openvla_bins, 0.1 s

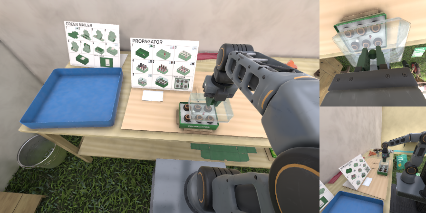R 201 -22 520, 0 59 81, 100 5 -4, 19. Base. Camera 553, 0 -59 -81

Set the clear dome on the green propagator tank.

122 128 130 128 128 128 36 128 128 128
